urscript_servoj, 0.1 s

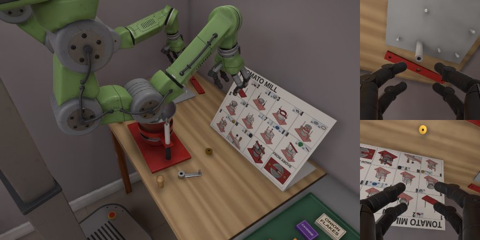R joints 16 -17 81 65 127 146 18, 525 -302 302, 31 0 -95, 0 100 0, 44, tips 19 -30 146, 18 30 146, -18 30 146, -18 -30 146. L joints -7 35 25 40 146 103 66, 712 125 161, 25 0 -97, -1 100 0, 42, tips 19 29 147, 18 -28 146, -18 -29 147, -18 29 147. Torso joints 842. Base. Camera -140 -697 794, 55 53 -65, 69 -72 0
servoj([0.2811, -0.2926, 1.4125, 1.1408, 2.2094, 2.5526, 0.3159]) # right
rq_move(167) # right
set_thumb([0.019, -0.030, 0.146]) # right
set_index([0.018, 0.030, 0.146]) # right
set_middle([-0.018, 0.030, 0.146]) # right
set_ring([-0.018, -0.030, 0.146]) # right
servoj([-0.1296, 0.6176, 0.4368, 0.6909, 2.5470, 1.7954, 1.1494]) # left
rq_move(171) # left
set_thumb([0.019, 0.029, 0.147]) # left
set_index([0.018, -0.028, 0.146]) # left
set_middle([-0.018, -0.029, 0.147]) # left
set_ring([-0.018, 0.029, 0.147]) # left
set_torso([0.842])
set_base([0.000, 0.000, 0.0000])

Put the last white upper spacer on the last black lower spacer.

servoj([0.2809, -0.2909, 1.4111, 1.1400, 2.2097, 2.5518, 0.3168]) # right
servoj([-0.1296, 0.6206, 0.4342, 0.6885, 2.5482, 1.7930, 1.1504]) # left
rq_move(170) # left
set_index([0.018, -0.029, 0.146]) # left
set_middle([-0.018, -0.030, 0.147]) # left
set_ring([-0.018, 0.030, 0.147]) # left
set_base([0.000, 0.000, -0.0003])
